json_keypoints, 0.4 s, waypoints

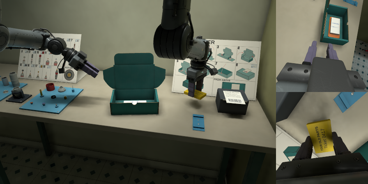R 247 -399 73, 0 -1 -100, -64 77 -1, 54. L 337 73 157, -6 -76 -64, -100 8 0, 31. Base. Camera -628 -66 543, 89 -6 -46, -8 -100 -2
{"right": {"points": [246.5, -397.9, 192.8, 270.6, -426.9, 73.1, 223.2, -370.3, 72.6]}, "left": {"points": [344.2, 164.7, 233.5, 311.3, 75.1, 156.6, 361.7, 70.8, 156.6]}, "base": [0.0, 0.0, 0.000]}

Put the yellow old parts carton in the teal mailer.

{"right": {"points": [214.6, -302.3, 216.8, 246.9, -318.0, 97.0, 183.0, -287.8, 96.7]}, "left": {"points": [343.5, 164.6, 233.5, 310.6, 75.0, 156.5, 361.1, 70.7, 156.6]}, "base": [-0.1, 0.0, 0.000]}
